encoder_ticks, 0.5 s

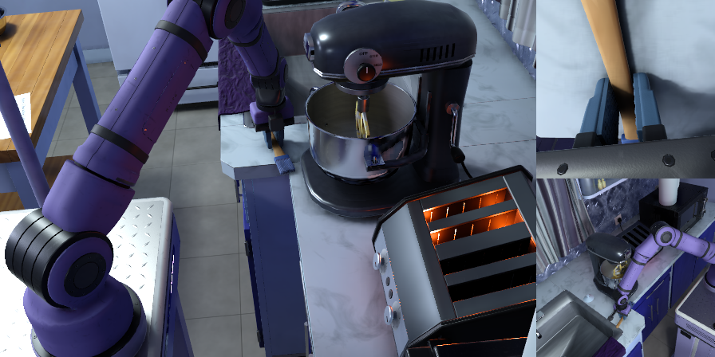R joints -46 51 16 94 -20 38 -28, 582 488 14, -1 0 -100, 98 20 -1, 17. Camera 559 -749 920, 0 77 -64, 100 -6 -7
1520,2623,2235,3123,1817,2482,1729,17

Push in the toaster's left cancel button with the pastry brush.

1524,2557,2228,3189,1847,2477,1786,0
